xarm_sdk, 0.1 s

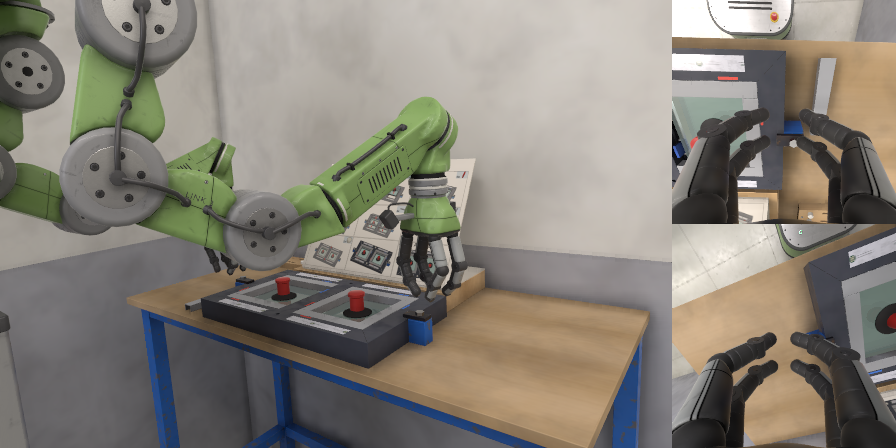R 455 -336 121, 0 0 -100, 31 95 0, 15, tips 18 -15 147, 18 15 146, -18 15 147, -18 -15 146. L 453 192 97, 1 -1 -100, 0 100 -1, 32, tips 18 24 147, 18 -24 146, -18 -24 146, -18 24 147. Base. Camera -189 -697 351, 75 64 -16, 64 -76 -7
right.set_servo_cartesian([455.0, -335.6, 121.0, 179.8, 0.1, 162.0])
right.set_gripper_position(99)
right.move_thumb(18.4, -15.4, 146.8)
right.move_index(18.4, 15.2, 146.4)
right.move_middle(-18.4, 15.1, 146.7)
right.move_ring(-18.4, -15.4, 146.4)
left.set_servo_cartesian([453.2, 192.4, 97.2, -179.5, 0.5, 180.0])
left.set_gripper_position(217)
left.move_thumb(18.4, 23.9, 146.6)
left.move_index(18.4, -24.2, 146.3)
left.move_middle(-18.4, -23.7, 146.5)
left.move_ring(-18.4, 23.6, 146.7)
base.move(0.0, 0.0, 0.0)

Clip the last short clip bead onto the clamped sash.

right.set_servo_cartesian([455.2, -335.4, 120.9, 179.8, 0.1, 162.0])
right.set_gripper_position(102)
right.move_thumb(18.3, -15.5, 146.9)
right.move_index(18.4, 15.6, 146.3)
right.move_middle(-18.4, 15.2, 146.6)
right.move_ring(-18.4, -14.8, 146.3)
left.set_servo_cartesian([444.6, 242.8, 77.5, -180.1, 0.2, 180.3])
left.set_gripper_position(218)
left.move_thumb(18.3, 24.4, 146.5)
left.move_index(18.4, -24.3, 146.2)
left.move_middle(-18.4, -22.9, 146.3)
left.move_ring(-18.4, 23.1, 146.5)
